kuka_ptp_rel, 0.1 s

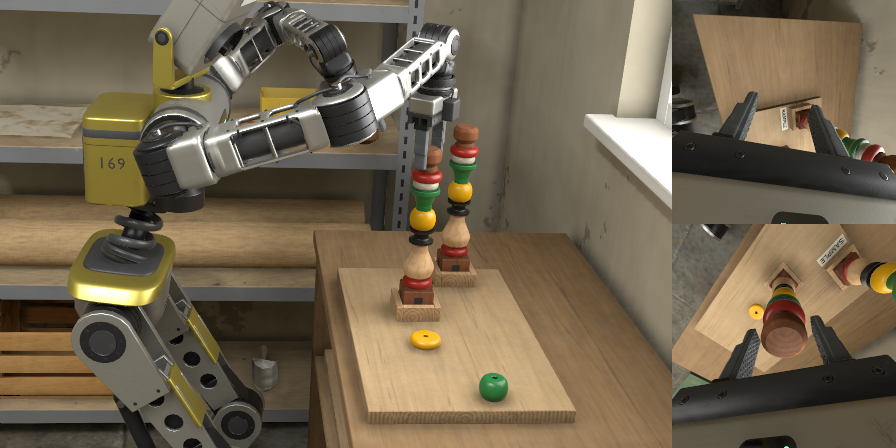R joints 110 9 -87 67 -74 103 -92, 484 -14 335, 0 0 -100, 46 89 0, 62. L joints 128 63 -104 134 -93 97 -32, 376 265 299, 41 24 -88, 91 -21 37, 60. Torso joints 367. Base. Camera 311 -1813 921, 1 93 -37, 100 1 5

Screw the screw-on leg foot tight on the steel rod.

R: PTP_REL {A1 0.03, A2 0.08, A3 0.01, A4 0.10, A5 -0.01, A6 -0.01, A7 -0.01}
